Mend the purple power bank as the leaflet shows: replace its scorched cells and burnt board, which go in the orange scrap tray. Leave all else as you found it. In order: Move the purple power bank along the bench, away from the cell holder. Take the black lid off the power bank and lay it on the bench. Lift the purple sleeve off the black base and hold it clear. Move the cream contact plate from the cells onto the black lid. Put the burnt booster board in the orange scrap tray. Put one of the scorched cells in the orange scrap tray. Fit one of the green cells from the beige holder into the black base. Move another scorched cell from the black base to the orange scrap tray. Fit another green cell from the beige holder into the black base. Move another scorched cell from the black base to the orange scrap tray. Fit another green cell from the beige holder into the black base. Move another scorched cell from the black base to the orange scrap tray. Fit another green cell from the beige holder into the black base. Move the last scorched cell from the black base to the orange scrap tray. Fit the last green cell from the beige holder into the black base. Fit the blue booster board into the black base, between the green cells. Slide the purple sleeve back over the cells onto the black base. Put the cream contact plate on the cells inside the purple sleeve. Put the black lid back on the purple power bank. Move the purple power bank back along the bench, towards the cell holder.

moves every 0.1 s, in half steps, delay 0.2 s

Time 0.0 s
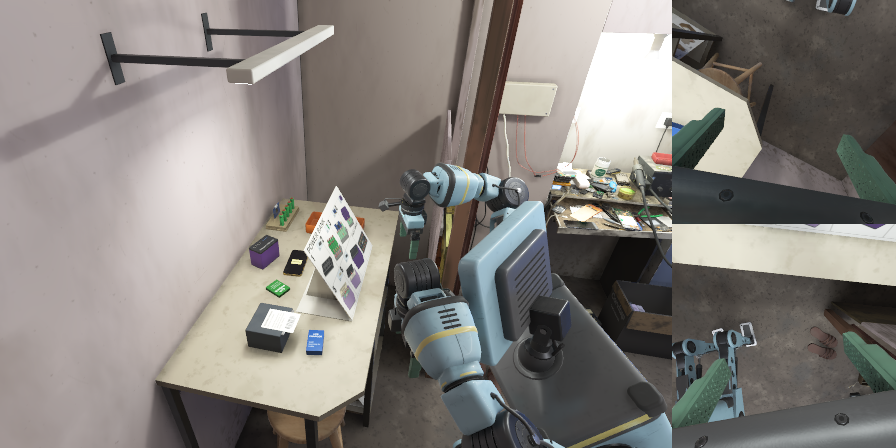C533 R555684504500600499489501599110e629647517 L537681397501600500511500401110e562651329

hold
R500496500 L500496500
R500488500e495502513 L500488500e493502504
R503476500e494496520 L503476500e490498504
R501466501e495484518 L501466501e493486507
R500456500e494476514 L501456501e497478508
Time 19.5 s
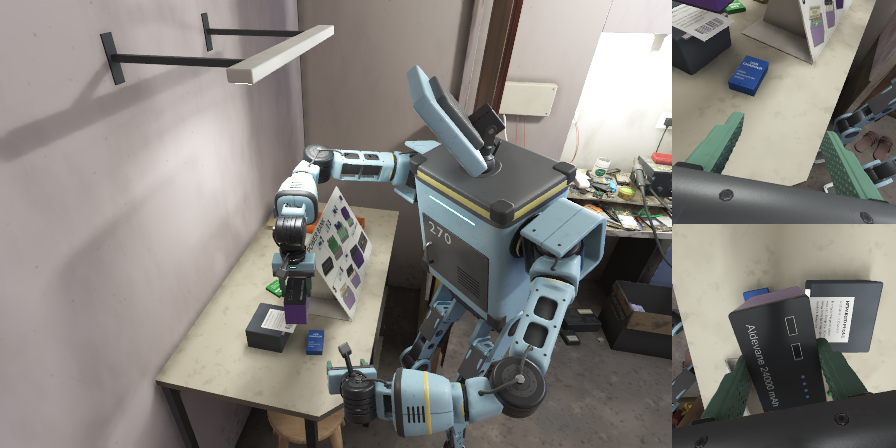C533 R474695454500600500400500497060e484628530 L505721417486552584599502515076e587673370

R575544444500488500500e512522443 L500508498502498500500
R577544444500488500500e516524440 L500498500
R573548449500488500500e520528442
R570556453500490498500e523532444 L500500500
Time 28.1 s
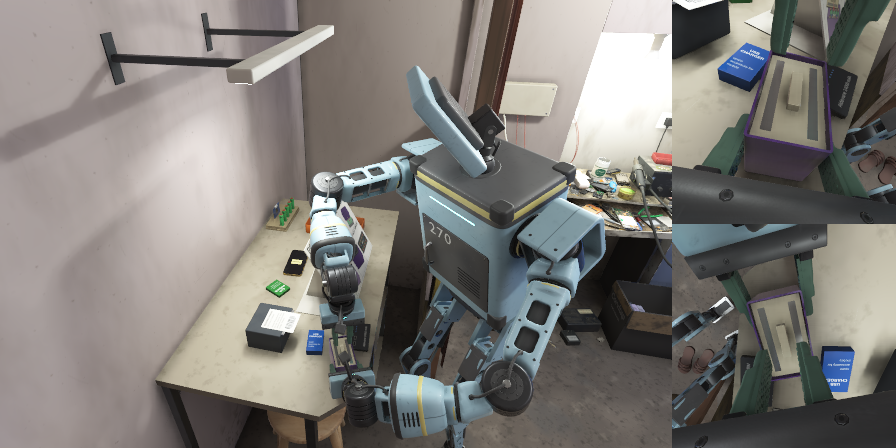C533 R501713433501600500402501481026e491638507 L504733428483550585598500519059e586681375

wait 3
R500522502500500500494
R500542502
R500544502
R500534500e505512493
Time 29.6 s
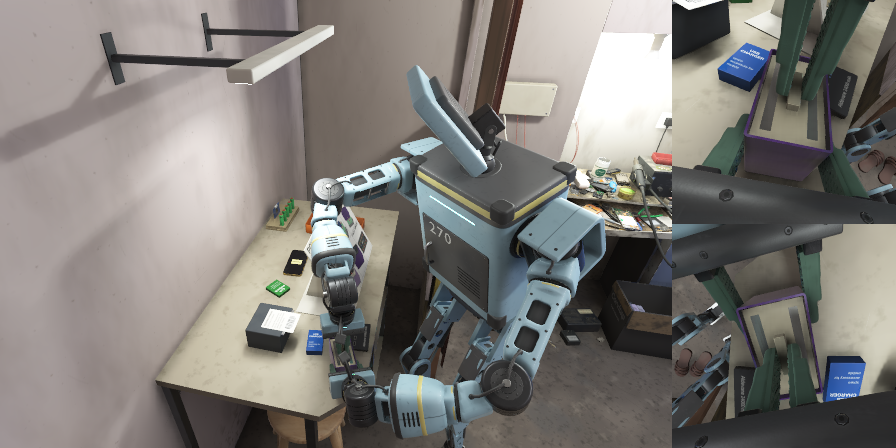C533 R501723433501600500402501481009e492643506 L504733428483550585598500519059e586681375

hold
R500506500 L500500500
R500512500 L500498500
L500494500
L500488500
L500480500
L500480498
L500488500
hold
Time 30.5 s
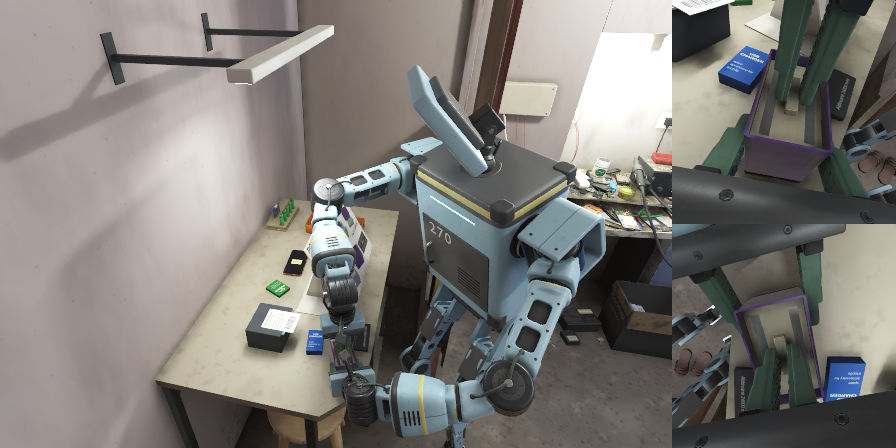C533 R502723433500600500402500481009e492643506 L504730428483550585598500519059e586679374

hold
R500506500
R500498500
R498486500
R498472500
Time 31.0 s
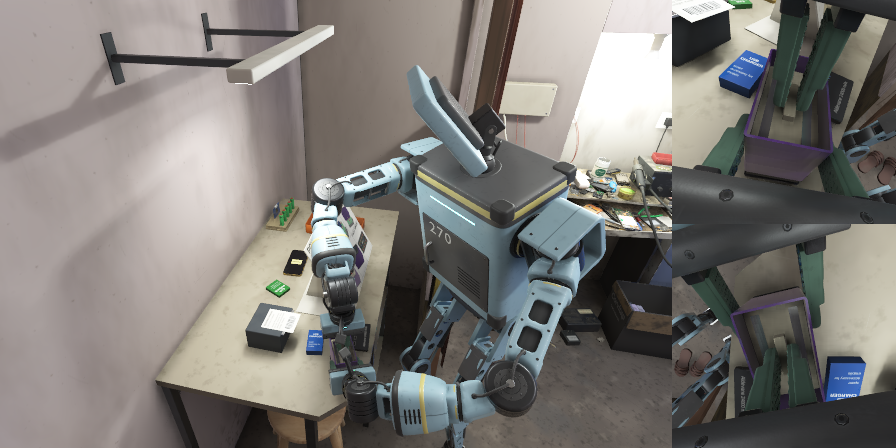C533 R502723433501600500402501481009e492643506 L504729428483550585598500519059e586679374

R500456502
R505446510502502500500
R515436529502508500500e489452527
R525432550500512500500
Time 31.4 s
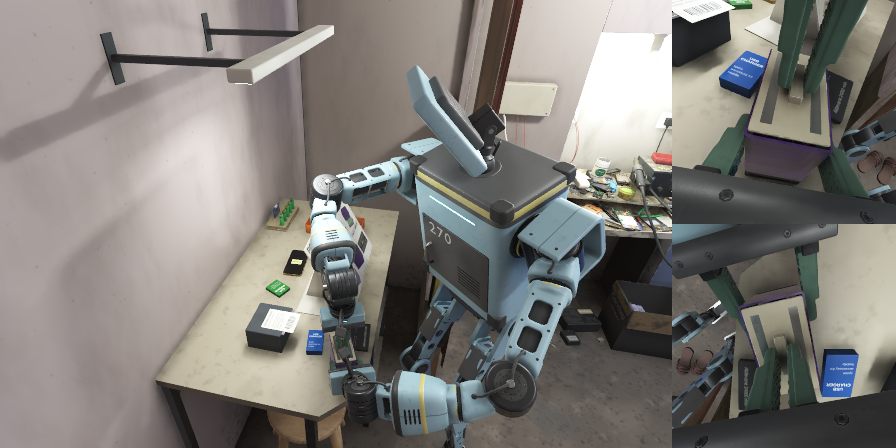C533 R502714434501600500402501481009e491638508 L504729428483550585598500519059e586679374

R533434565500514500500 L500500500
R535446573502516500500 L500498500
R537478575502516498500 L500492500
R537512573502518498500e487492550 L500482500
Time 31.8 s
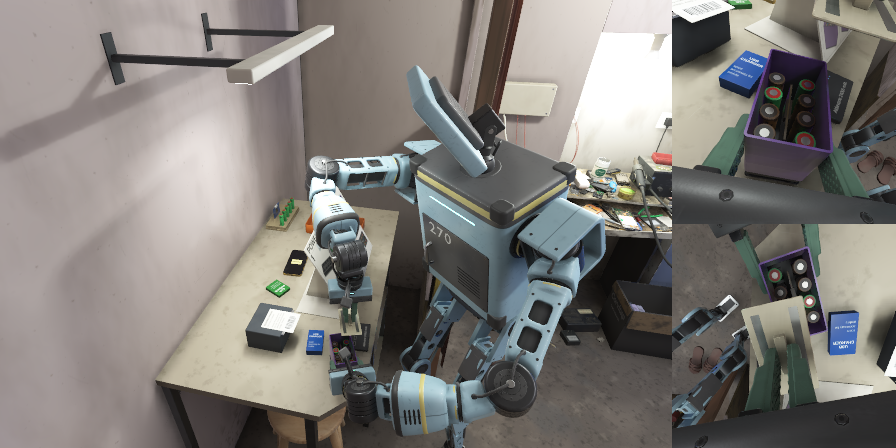C533 R508700447500600500400500492009e487627519 L504729428483550585598500519059e586679374

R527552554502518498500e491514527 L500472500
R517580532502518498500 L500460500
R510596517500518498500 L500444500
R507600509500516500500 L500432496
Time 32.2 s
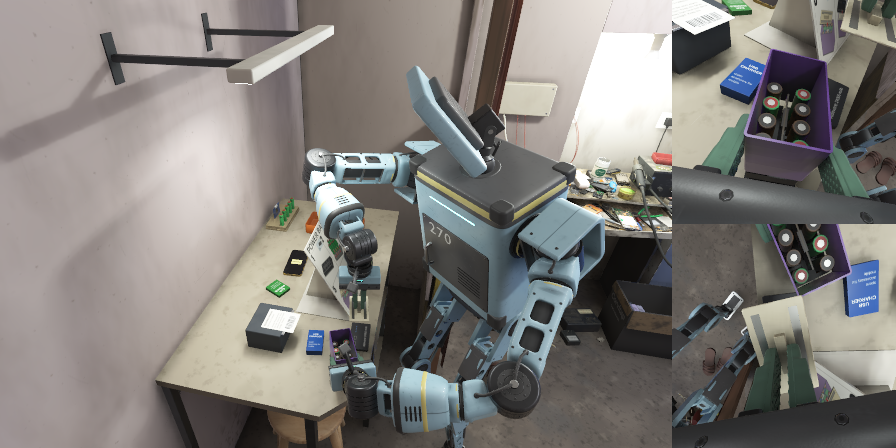C533 R514709459501600500400501505004e485630526 L504723428483550585598500519059e587676371

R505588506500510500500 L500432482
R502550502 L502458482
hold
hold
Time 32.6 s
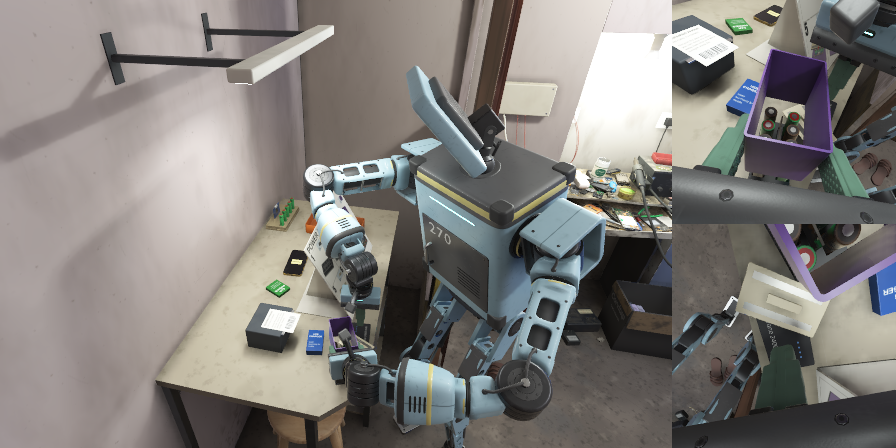C533 R515727460501600500401501513000e485641524 L504710425483550585598500519059e589671367

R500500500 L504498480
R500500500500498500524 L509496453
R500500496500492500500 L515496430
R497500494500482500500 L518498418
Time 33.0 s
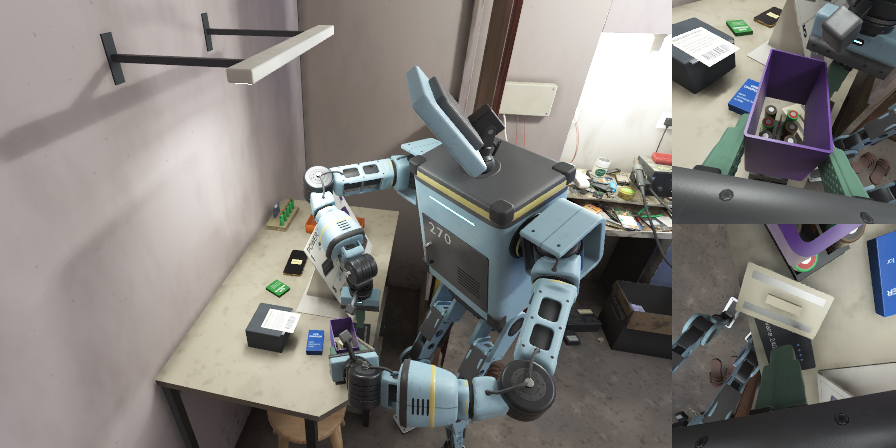C533 R515727460501600500401501513002e485641524 L505710421483550585598500519059e590670366

R497500490500474500500 L519496410
R497500488500468500500 L519496412
R497502488500464500500 L517496410
R497502490498466500500 L516496416
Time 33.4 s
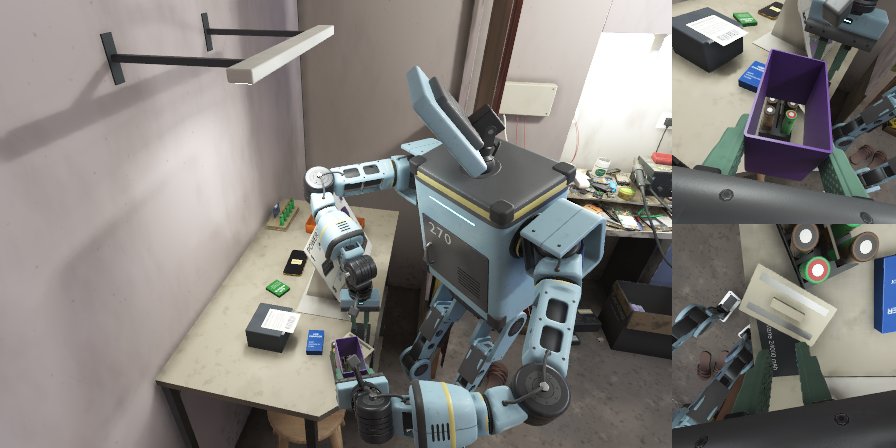C533 R514727458501600501400501494024e485641523 L509709401483550585598500519059e594668363

R497500490498466500500 L513496432
R495500488500464502500 L511498451
R495500488500466502500e505492485 L506500475
R497500488498466500500e503492488 L501500492
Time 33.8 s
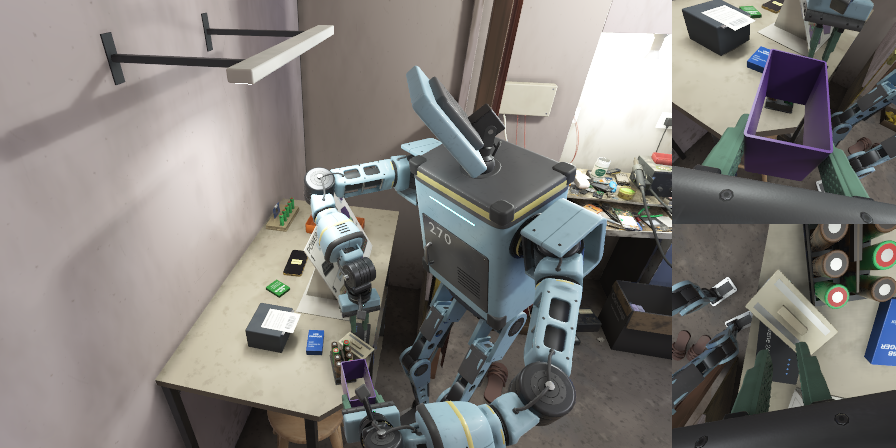C533 R514727456500600501405501468024e486642521 L512708386483550585598500519059e594666363

R497500488498464500500
R495502490500464500500
R495500488500466500500
R497500488500468500500
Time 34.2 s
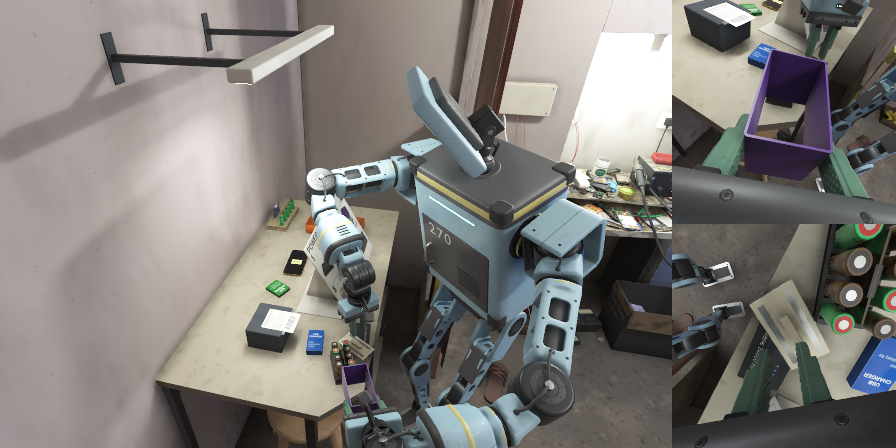C533 R513727453500600500418501443024e486641519 L513708385483550585598500519059e593666363

R497500490498472502500
R497500494498478502500
hold
R500500498500498500500
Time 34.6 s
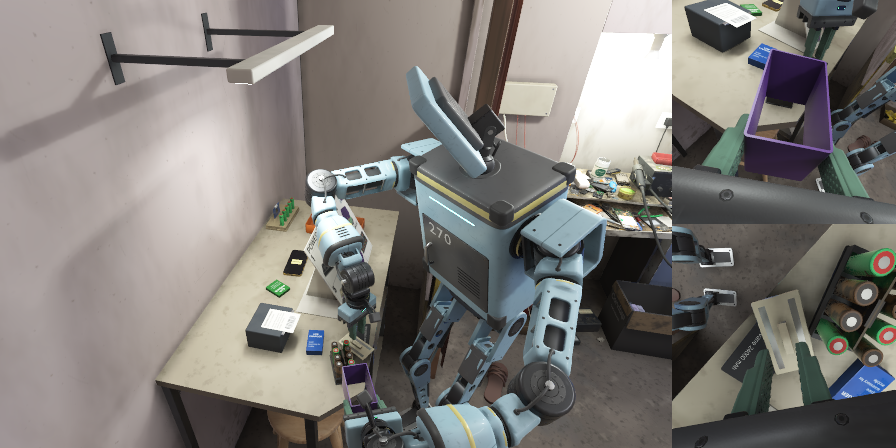C533 R512727451500600500432500427024e487641517 L513708385483550585598500519059e594666363

hold
R500500500
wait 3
R500500502
hold
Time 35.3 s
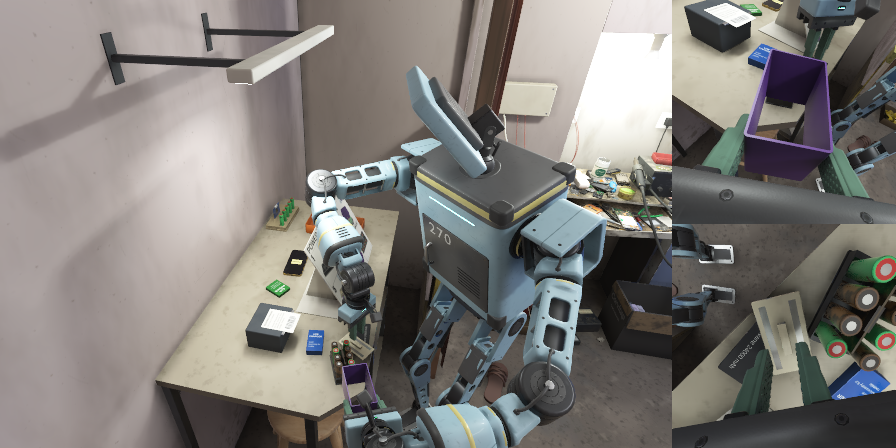C533 R512727451500600500432500426024e487641517 L513708385483550585598500519059e593666363

hold
hold
R498524498500500500494
R498548498
R500550500e507526489
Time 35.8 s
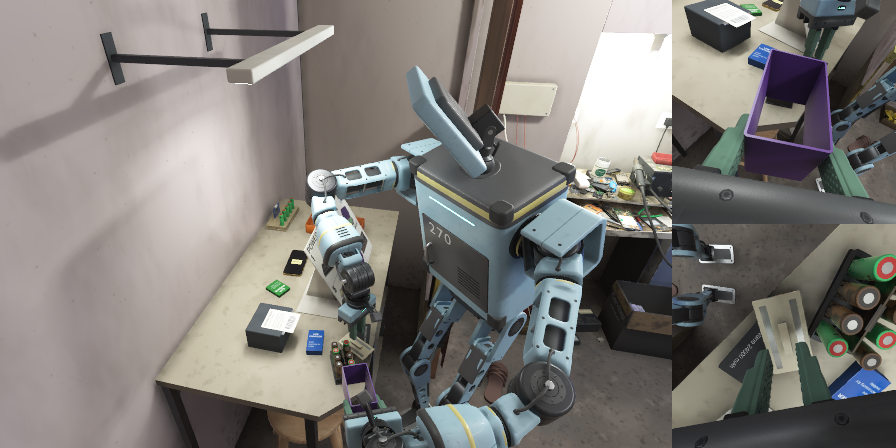C533 R512727451500600500432500426024e487642517 L513708385483550585598500519059e593666363

R500538498e505516491
R500522500
hold
R498498500500500500500
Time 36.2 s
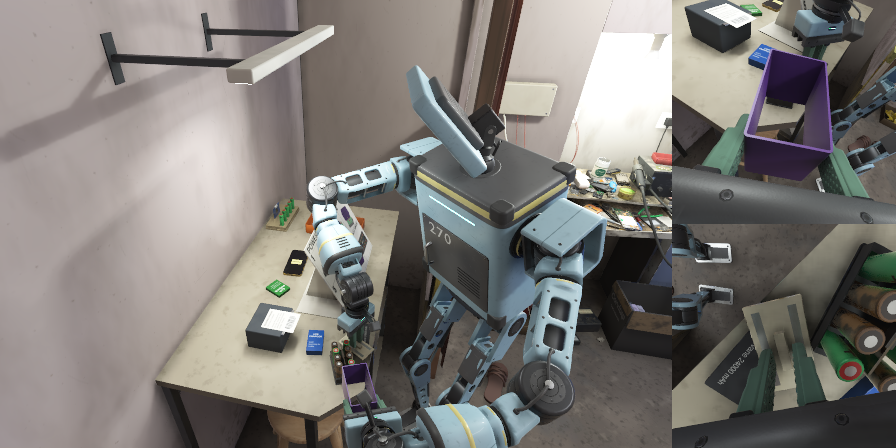C533 R512737451500600500432500426018e488647515 L513708385483550585598500519059e593666363

R500498500500500500482
hold
R500500500
hold
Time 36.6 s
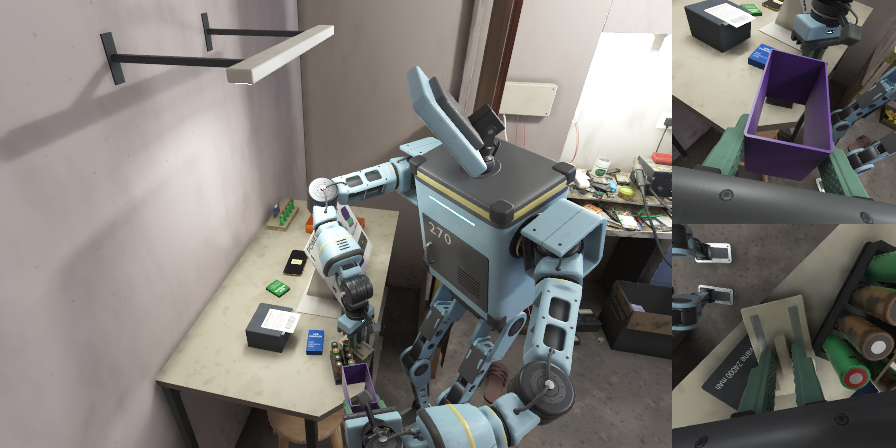C533 R512738451500600500432500426010e488647515 L513708385483550585598500519059e593666363

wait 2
R500496500
R502492500
R507490505500508500500
R512492515500516500500
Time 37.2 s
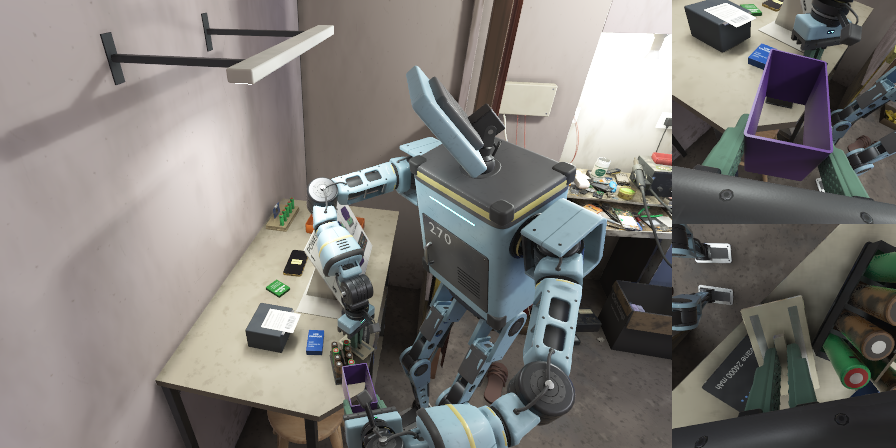C533 R512737451500600500432500426009e488647516 L513708385483550585598500519059e593666363

R512494519500524500500
R510496521502530498500
R506498522502534498500
R504500520500534500500
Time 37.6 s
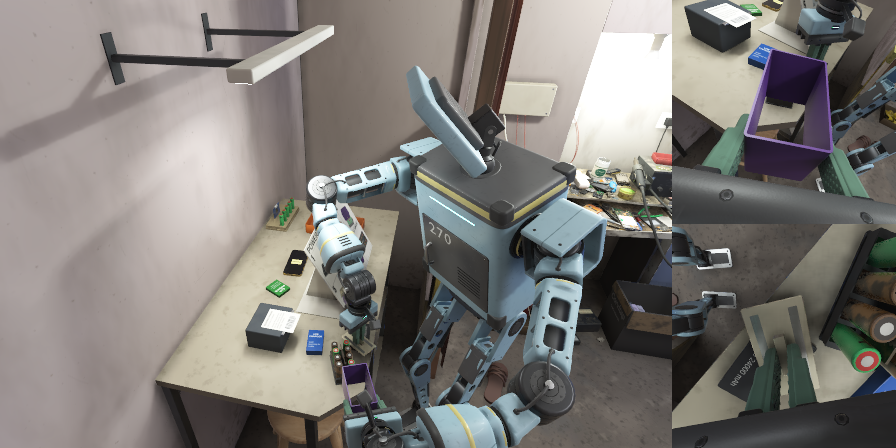C533 R514735454500600500423500437009e487646518 L513708385483550585598500519059e593666363

R502500520500532500500e495498515
R502500520502532500500e495496515
R502500520502534498500e496500517
R502502520500532500500
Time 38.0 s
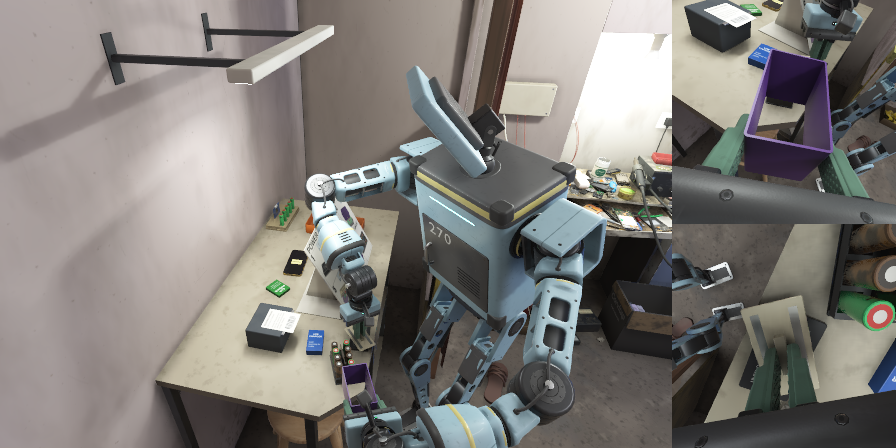C533 R515735459500600500409500458009e485646522 L513708385483550585598500519059e593666363

R502502520500530500500
R502502516500526500500
R501506510500518500500
R503512506500510500511
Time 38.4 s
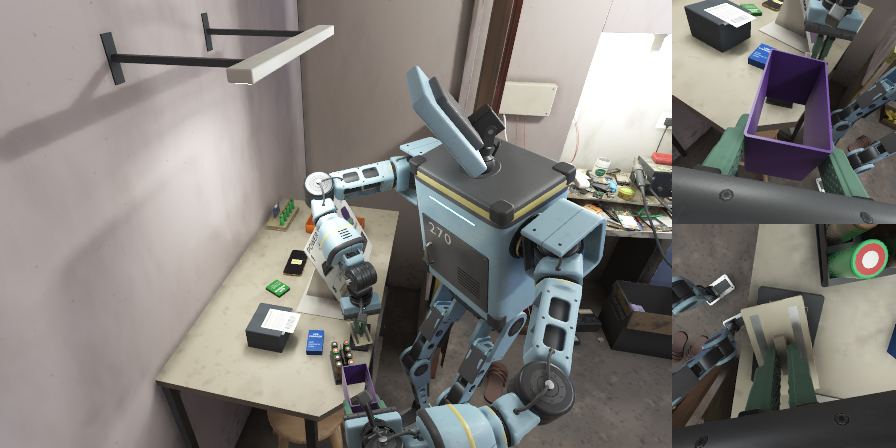C533 R515736463500600500402500481009e485647526 L513708385483550585598500519059e593666363

R502510502
hold
R500500500
hold
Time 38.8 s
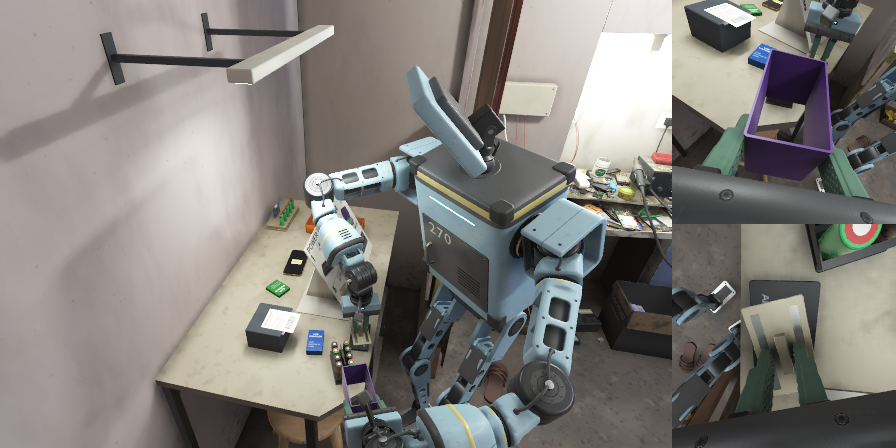C533 R515737464500600500401500488020e485648526 L513708385483550585598500519059e593666363

hold
R498474500500502500500
R498450496500506500540
R495454486500518500540
R490472479502530500540e501484488
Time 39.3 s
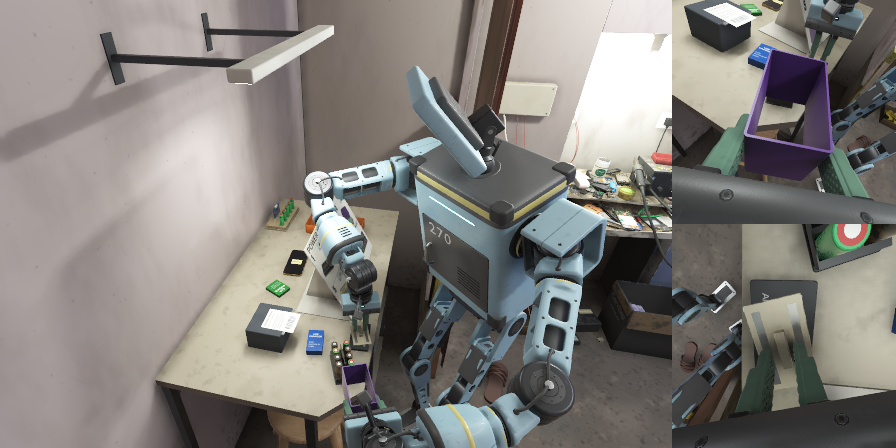C533 R515732464500600500400500490024e484645527 L512708385483550585598500519059e593666363

R487482473502536500540e502490484
R487486473500536500540e503496486
R489488473500536500527e503498486
R487490473500538500500e505500485
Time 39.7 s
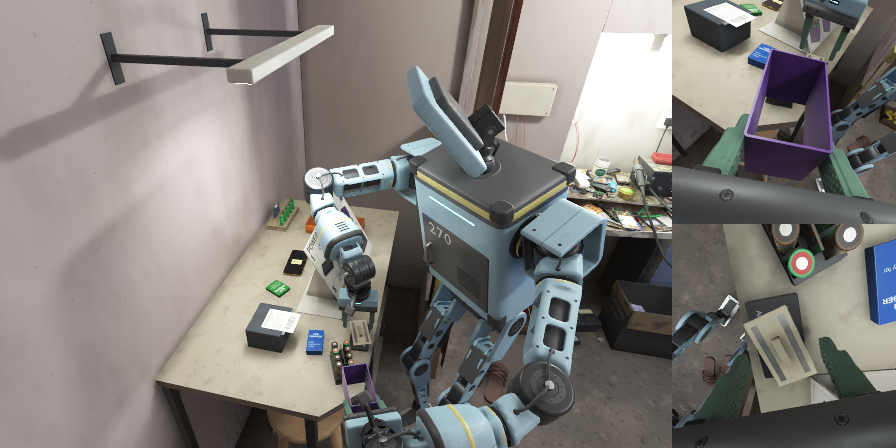C533 R513727459500600500401500515082e485643525 L512708385483550585598500519059e593666363

R487490473500536500500e505498485
R489490473500536498500
R487490475500536498500
R487488475500536500500
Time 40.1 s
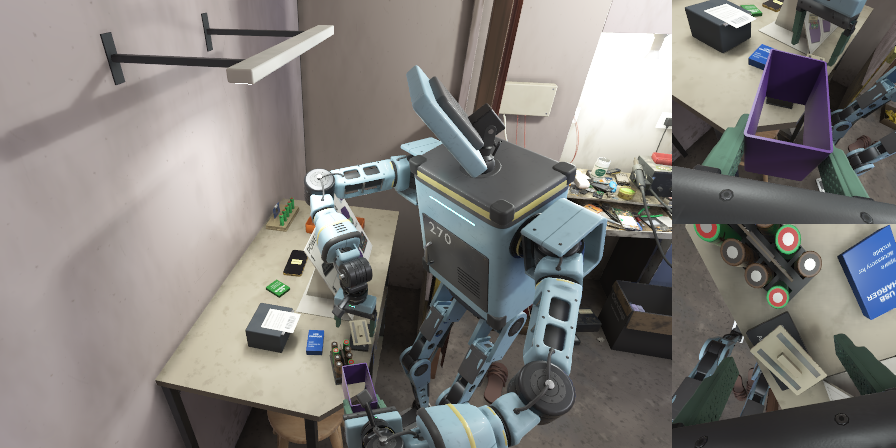C533 R510725453501600500409500543094e486643521 L513708385483550585598500519059e593666363

R489488473500536500500
R489488473500536500500
R487490475500536500500
R487490475500536500500e506492479
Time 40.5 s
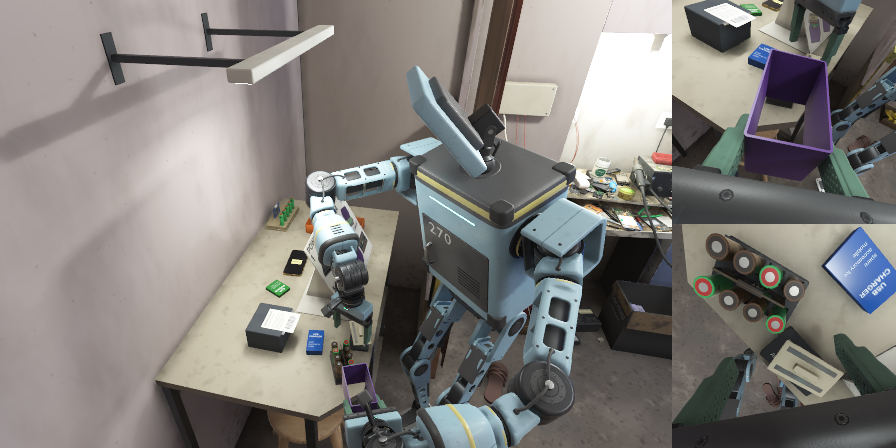C533 R508722447500600500425501566094e487643518 L513708385483550585598500519059e593666363

R488490475500536500500
R489488473500536500500
R489488473500536500500
R488490475500536500500
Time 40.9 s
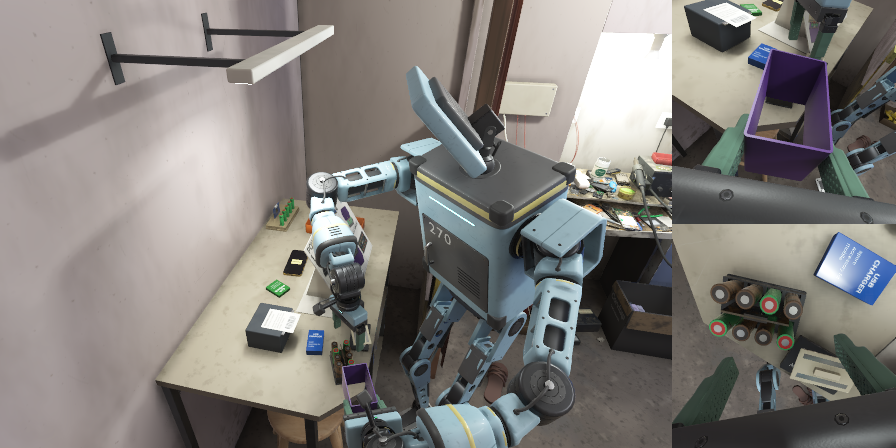C533 R505720441500600500446501584094e488642514 L513708385483550585598500519059e593666363

R488490475500536500500
R489490475502534500500
R492490479500528500500
R492494485500520500500
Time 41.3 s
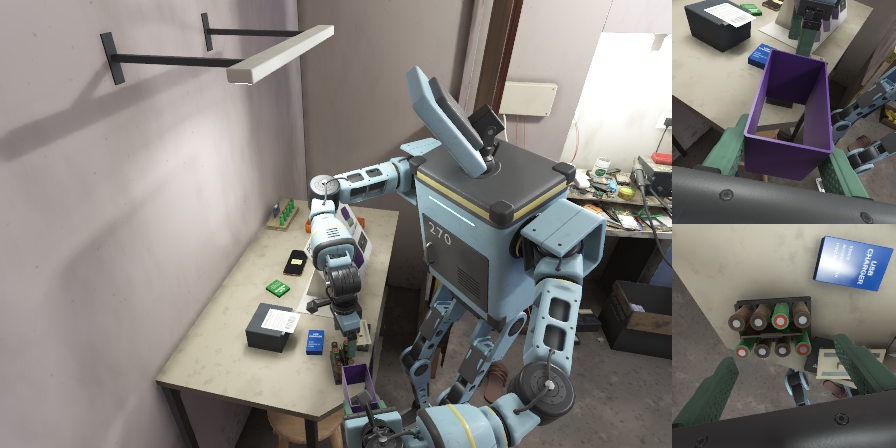C533 R502717436500600500471500596094e490642509 L512708385483550585598500519059e593666363

R495496490500512500500
hold
R500500500
hold
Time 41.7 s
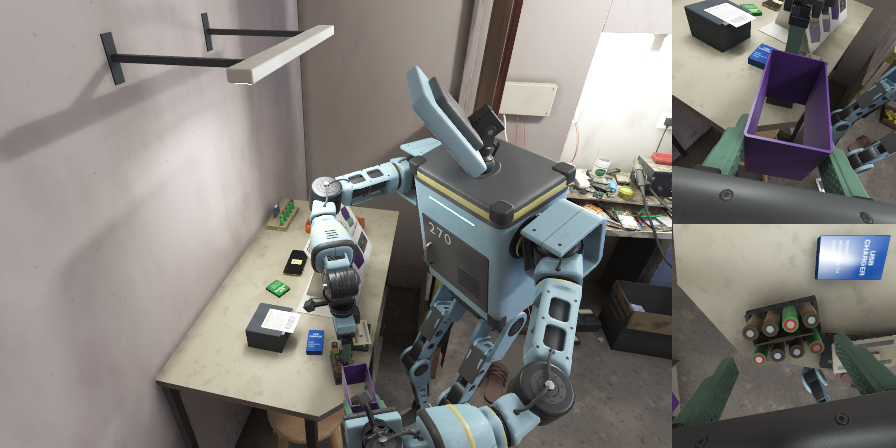C533 R502716433500600500481500598094e491642508 L513708385483550585598500519059e593666363

R500502502
R500516500
R500530500e504510496
R500534500500498500500
R500530500
R500530500
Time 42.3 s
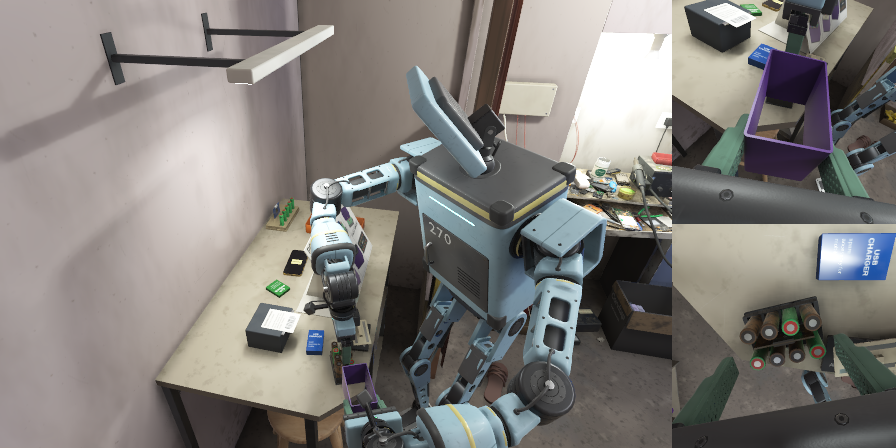C533 R501721433500600500481500598094e491644507 L513708385483550585598500519059e593666363

R500524500
R500514500
hold
hold
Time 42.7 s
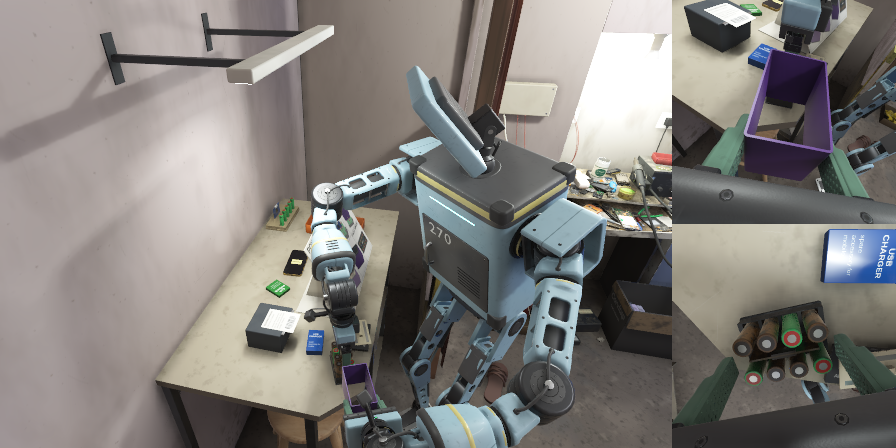C533 R501726434500600500480500598094e492648506 L513708385483550585598500519059e593666363

R500500500500500500465
hold
hold
hold
hold
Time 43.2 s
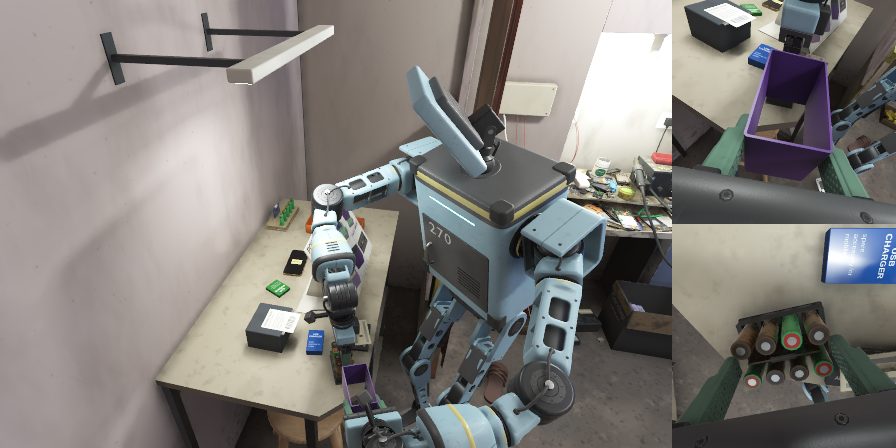C533 R501727433500600500480500598073e492648506 L513708385483550585598500519059e593666363

hold
hold
hold
R500494500
R500490500
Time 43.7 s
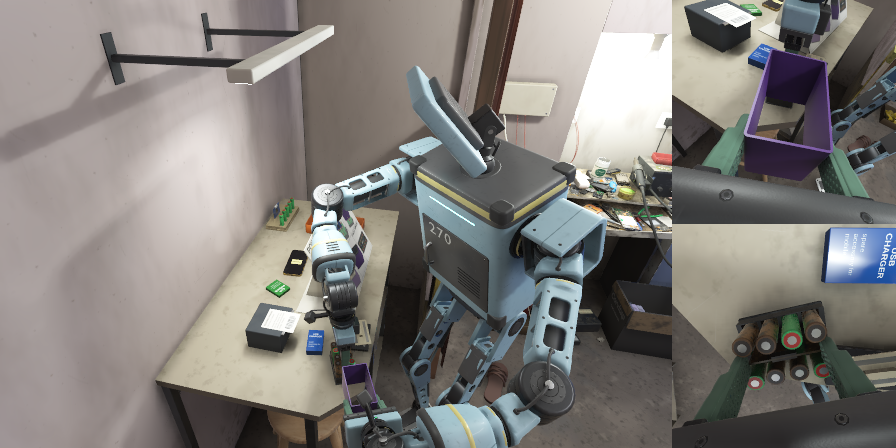C533 R501727433500600500480500598068e492648506 L513708385483550585598500519059e593666363

R500484500
R500478502
R500460500
R500442500
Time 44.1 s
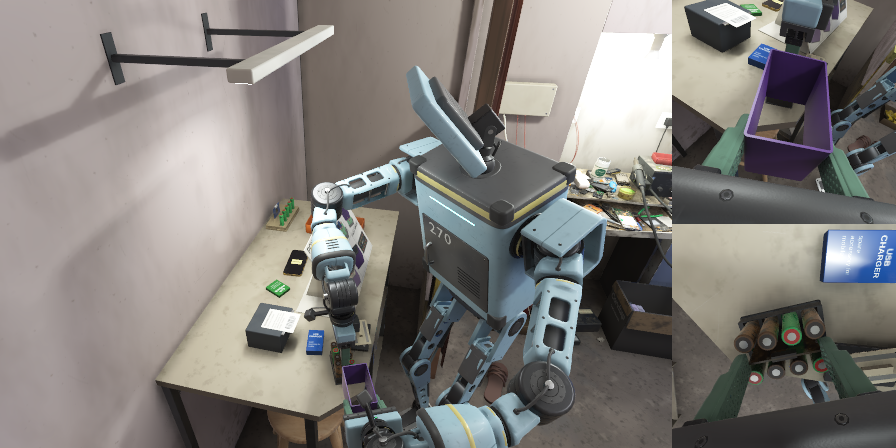C533 R501723434500600500480500598068e491646507 L513708385483550585598500519059e593666363

R498418500e495448509
R493406507500498500500
R466420523498494502500
R438446542496490504500
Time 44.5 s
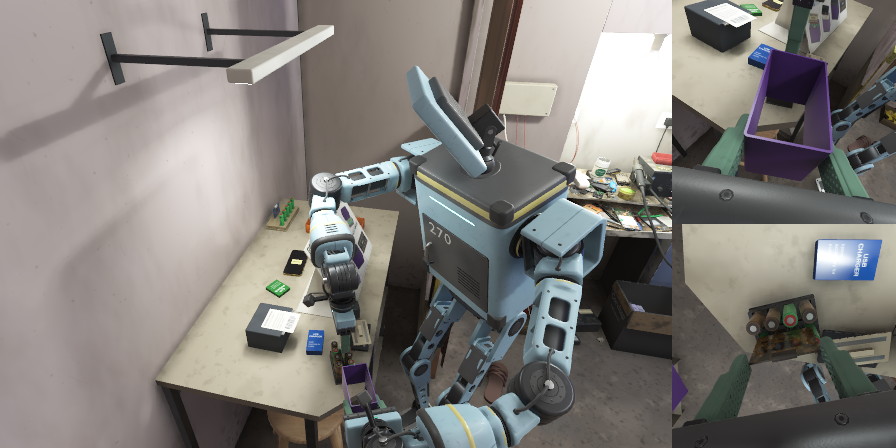C533 R501706434500600499480501598068e490636509 L513708385483550585598500519059e593666363

R421464554494488505500
R416472561496486504500e481482570
R420476564497484506500e483484574
R422476566495484507500e486488580
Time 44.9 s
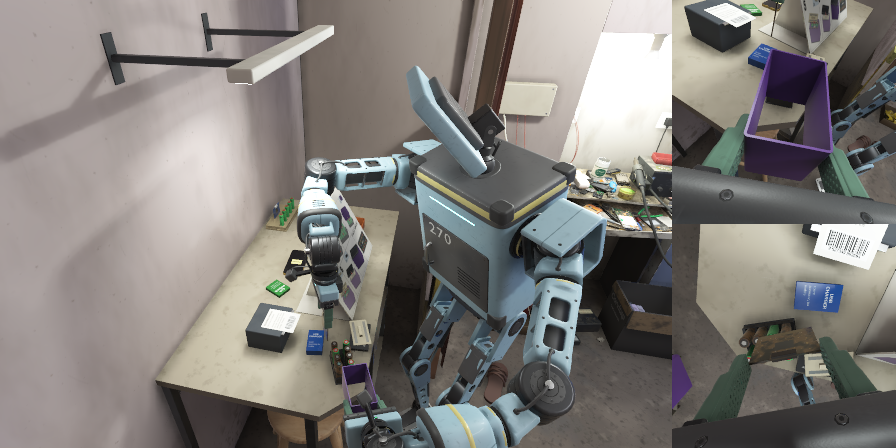C533 R485697445497600496471503596068e485631524 L512708385483550585598500519059e593666363

R427480572495484507500e490494583
R431478577495484507500e496492585
R440480582495484507500e501496588
R446484588495484507500e505498594
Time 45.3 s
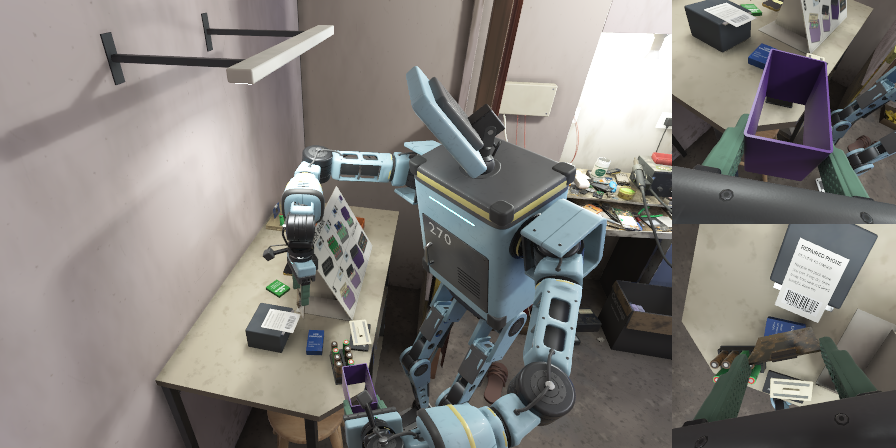C533 R469691461493599491459505591068e483629542 L512708385483550585598500519059e593666363

R453484593495484507500
R461484596495484507500
R472486599495484507500
R480488602495484507500
